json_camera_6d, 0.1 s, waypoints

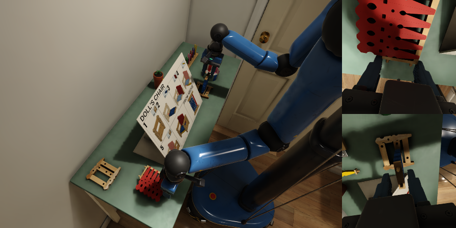R 189 -206 997, -7 62 78, 91 37 -21, 32. L 1 275 735, -7 60 80, 45 -69 56, 60. Base. Camera 784, 6 -61 -79
{"right": {"position": [0.189, -0.206, 0.997], "rotation": [0.415, -0.695, 0.587, 0.907, 0.366, -0.208], "gripper": 0.032}, "left": {"position": [0.001, 0.275, 0.735], "rotation": [-0.890, -0.401, 0.218, 0.450, -0.694, 0.561], "gripper": 0.060}, "base": [0.000, 0.000, 0.000]}

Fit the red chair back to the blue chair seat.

{"right": {"position": [0.198, -0.210, 0.962], "rotation": [0.065, -0.671, 0.739, 0.959, 0.247, 0.140], "gripper": 0.032}, "left": {"position": [-0.009, 0.211, 0.673], "rotation": [-0.867, -0.477, -0.144, 0.409, -0.847, 0.340], "gripper": 0.050}, "base": [0.000, 0.000, 0.000]}
